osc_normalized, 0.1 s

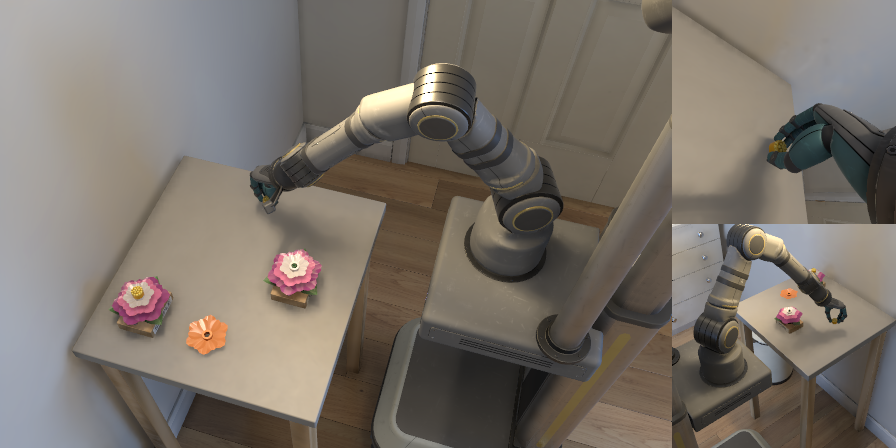R 534 -11 61, 1 0 -100, 86 -51 1, 15, tips 13 24 104, 18 52 105, 3 52 105. Base. Camera 164 755 1131, 17 -57 -81, -96 -29 0

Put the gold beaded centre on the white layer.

[-0.080, 0.110, 0.034, 0.008, 0.009, 0.015, 0.99, 0.000, 0.006, -0.006, -0.004, -0.010, -0.004, 0.000, 0.000, 0.000, 0.000, 0.000, 0.000]
